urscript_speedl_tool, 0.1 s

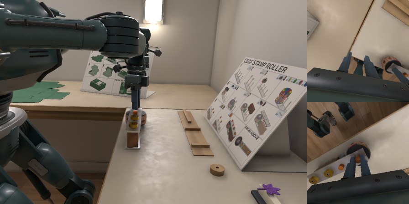R -57 247 793, 0 100 -1, 24 1 97, 15. L -49 199 984, 1 100 -1, 25 -1 -97, 36. Base. Camera 328, 1 28 96, 100 -3 0

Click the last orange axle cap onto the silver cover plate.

speedl(in_tool([0.000, 0.000, 0.006, 0.00, 0.00, 0.00]), a=5) # right
rq_move(255) # right
speedl(in_tool([0.000, 0.000, 0.000, 0.00, 0.00, 0.00]), a=5) # left
rq_move(172) # left
set_base([0.000, 0.000, 0.00])
